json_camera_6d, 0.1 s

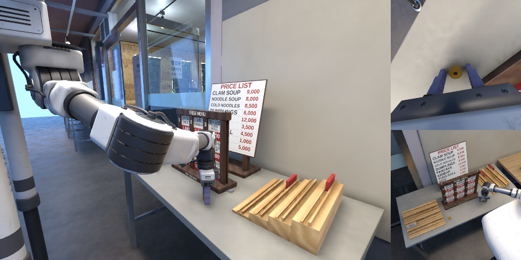R 41 253 693, 2 98 18, -6 -18 98, 48. Base. Camera 391, -1 -98 -18
{"arm": {"position": [0.041, 0.253, 0.693], "rotation": [-0.998, 0.031, -0.053, -0.058, -0.183, 0.981], "gripper": 0.048}, "base": [0.000, 0.000, 0.000]}

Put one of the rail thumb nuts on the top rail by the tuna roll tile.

{"arm": {"position": [0.041, 0.253, 0.693], "rotation": [-0.998, 0.032, -0.053, -0.058, -0.184, 0.981], "gripper": 0.008}, "base": [0.000, 0.000, 0.000]}
